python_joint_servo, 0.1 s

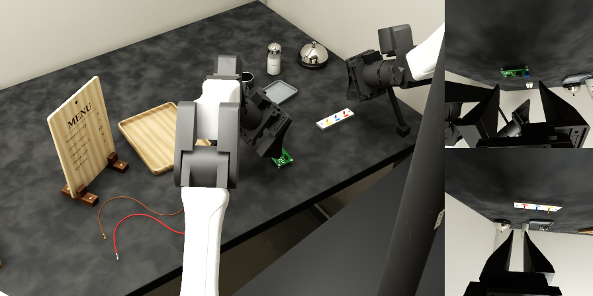R joints -26 -12 158 -21 77 -9, 364 -414 72, 81 -15 -57, 18 98 -1, 20. L joints 46 56 59 35 52 -46, 399 -171 46, -18 -71 -68, 97 -23 -1, 75. Camera -258 489 903, 57 -46 -68, -66 -75 -4
right.servo_j([-0.455, -0.203, 2.759, -0.366, 1.346, -0.165])
right.gripper.move(0.020)
left.servo_j([0.807, 0.980, 1.027, 0.608, 0.901, -0.811])
left.gripper.move(0.075)

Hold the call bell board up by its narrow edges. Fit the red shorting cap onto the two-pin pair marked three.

left.servo_j([0.807, 0.982, 1.027, 0.608, 0.901, -0.814])
